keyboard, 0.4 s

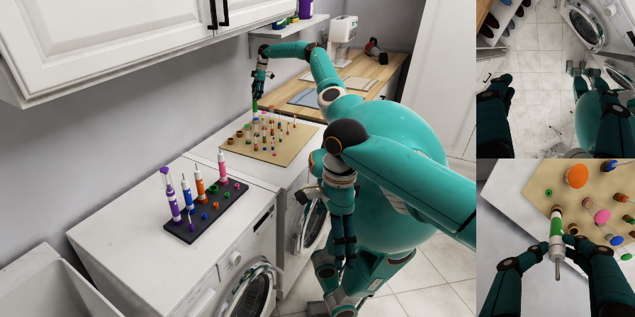R 48 599 1507, -26 96 -6, 28 2 -96, 18, tips 0 -18 146, 12 18 147, -12 17 147. L 164 495 430, 0 100 -1, -9 1 100, 126, tips 0 75 145, 12 -74 147, -12 -74 147. Base. Camera 772, -4 55 83, 100 7 0

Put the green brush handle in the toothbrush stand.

R> a10 r29 s13 x15
